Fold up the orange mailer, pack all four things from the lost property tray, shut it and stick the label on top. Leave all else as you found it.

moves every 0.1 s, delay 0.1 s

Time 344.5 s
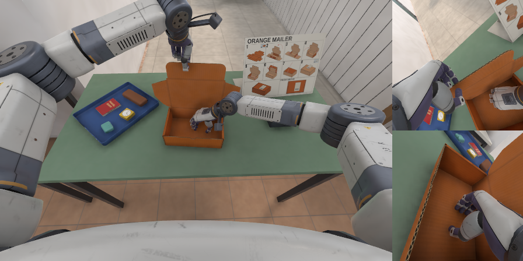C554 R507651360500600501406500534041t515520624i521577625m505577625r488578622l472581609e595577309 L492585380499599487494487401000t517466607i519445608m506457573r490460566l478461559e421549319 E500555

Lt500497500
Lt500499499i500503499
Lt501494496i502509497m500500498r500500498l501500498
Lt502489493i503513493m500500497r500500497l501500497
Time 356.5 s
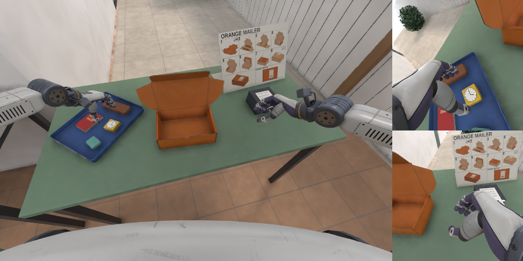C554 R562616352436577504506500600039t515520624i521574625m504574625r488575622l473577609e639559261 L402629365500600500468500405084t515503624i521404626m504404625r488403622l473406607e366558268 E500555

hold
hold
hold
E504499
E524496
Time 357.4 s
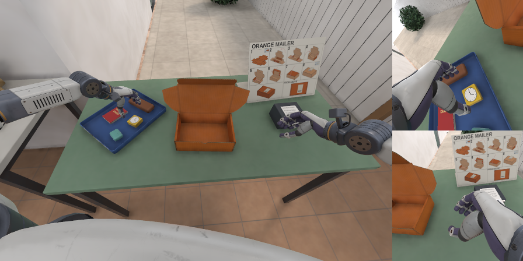C552 R591616331439577520532500595039t515520624i521574625m504574625r488575622l473577609e642560223 L441630386500600500444500417084t515503624i521404626m504404625r488403622l473406607e381559302 E515552

hold
hold
hold
hold
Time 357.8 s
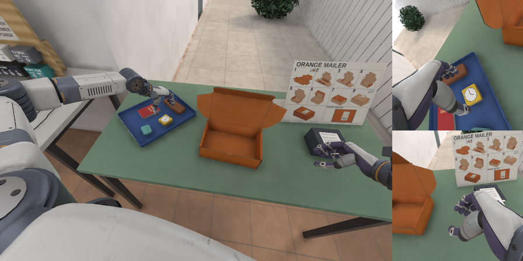C550 R604617317443577529545500589039t515520624i521574625m504574625r488575622l473577609e639560203 L463631392500600500433500426084t515503624i521404626m504404625r488403622l473406607e392559318 E524551

hold
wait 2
L499515500
L498530501
L497537501
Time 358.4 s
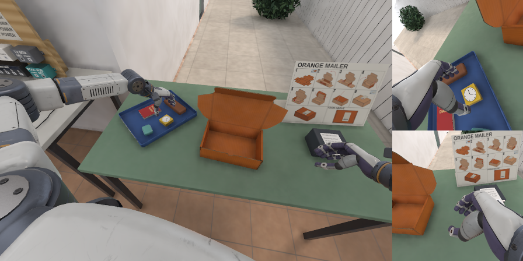C550 R604617317443577529545500589039t515520624i521574625m504574625r488575622l473577609e639561203 L463636393500600500433500426084t515503624i521404626m504404625r488403622l473406607e393561319 E524551

L498532501
L498527500
L500523500
L500521500
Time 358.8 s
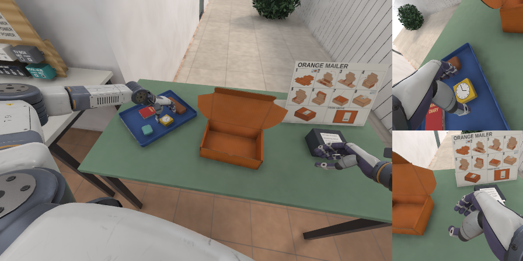C550 R604617317443577529545500589039t515520624i521574625m504574625r488575622l473577609e639560203 L462647393500600500433500426084t515503624i521404626m504404625r488403622l473406607e395565320 E524551

L500519500
L500512500
hold
hold
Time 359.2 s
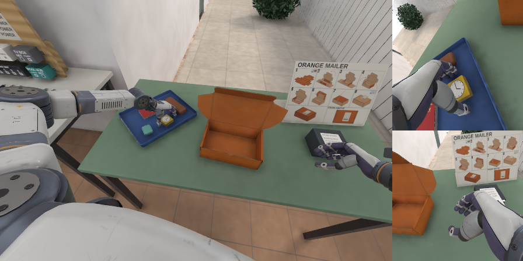C550 R604617317443577529545500589039t515520624i521574625m504574625r488575622l473577609e639560203 L462652393500600500433500426084t515503624i521404626m504404625r488403622l473406607e397567321 E524551

Lt500494500i500504500m500505500r500504500l499506502
L500500500
Lt500495500i500504500m500505500r500504500l500506501
Lt500495500i500504500m500505500r500504500l500501499
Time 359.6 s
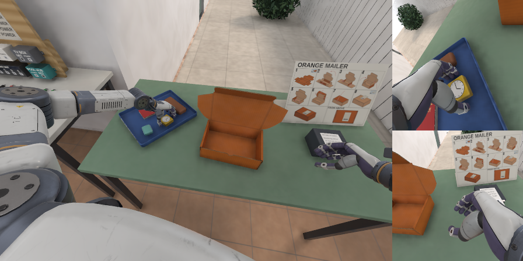C550 R604617317443577529545500589039t515520624i521574625m504574625r488575622l473577609e639560203 L462652393500600500433500426073t515497624i521408626m504409625r488407622l473416611e397567321 E524551

Lt500495500i500504500m500505500r500504500l499498499
Lt500495500i500504500m500505500r500504500l499497498
Lt500495500i500504500m500505500r500504500l499496498
Lt500495500i500504500m500505500r500505500l499496498
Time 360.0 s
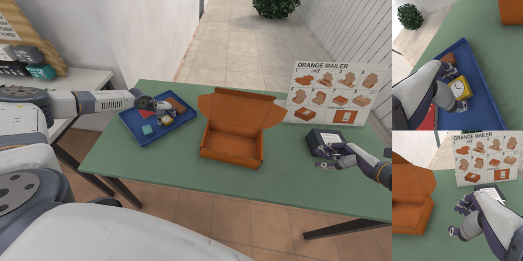C550 R604617317443577529545500589039t515520624i521574625m504574625r488575622l473577609e639560203 L462652393500600500433500426062t515491624i521413626m504415625r488412622l473418611e397567321 E524551

Lt500495500i500504500m500505500r500505500l499492498
Lt500496500i500504500m500505500r500505500
Lt500496500i500504500m500505500r500505500
Lt500501500i500505500m500499500r500505500
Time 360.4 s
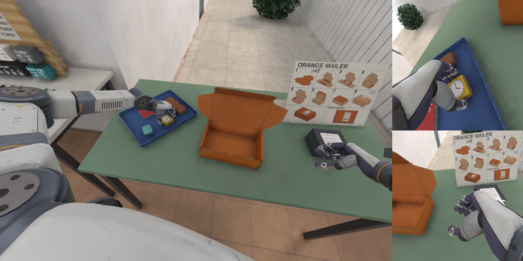C550 R604617317443577529545500589039t515520624i521574625m504574625r488575622l473577609e639560203 L462652393500600500433500426054t515488624i521418626m504420625r488417622l473411609e397567321 E524551

Li500505500m500499500r499505500
Li500501500r499505500
Lt500491499i500502499m500503499r500504500
Lt501482498i500505499m500505499r500501500
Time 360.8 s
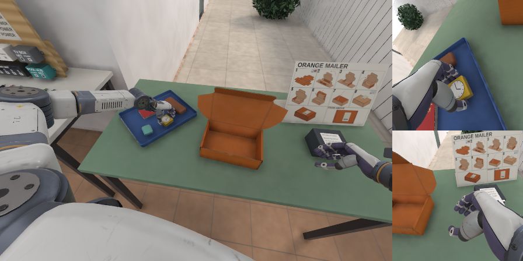C550 R604617317443577529545500589039t515520624i521574625m504574625r488575622l473577609e639560203 L462652393500600500433500426053t515489624i521421625m504420625r487423622l472410609e397567321 E524551

L500498500t501478497i500510499m500506499r501504499
L500489500i500511499
L500477500t500480497i500512498m500507499
L500466500
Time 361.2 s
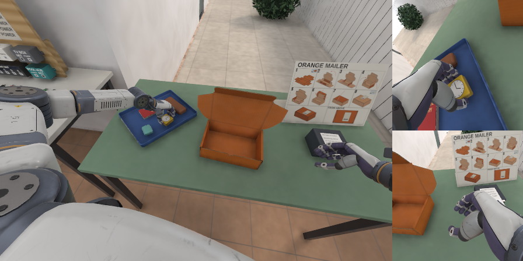C550 R604617317443577529545500589039t515520624i521574625m504574625r488575622l473577609e639560203 L462648393500600500433500426050t516486624i521421625m504421625r488422622l472410609e396565320 E524551

L500459499e491483495
L500453500i500511499
L501454500
L500469500
